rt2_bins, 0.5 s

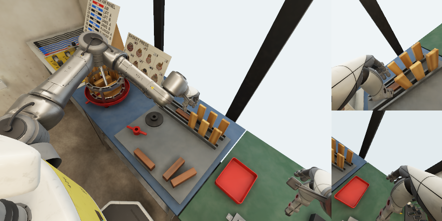R 558 -361 305, 0 0 -100, 100 0 0, 104, tips 9 -10 133, 25 112 135, 7 113 135, -11 113 131. L 673 102 183, -1 0 -100, -100 1 1, 35, tips 14 -25 134, 26 -76 136, 7 -76 135, -11 -43 71. Base. Camera 211 -175 782, 47 44 -77, 71 -70 3

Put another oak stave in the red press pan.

0 128 128 128 128 128 128 0 128 128 128 128 128 128 128 128 128 128 128 128 138 105 126 128 127 132 170 128 128 128 128 128 128 128 128 128 128 128 128 128 128 128
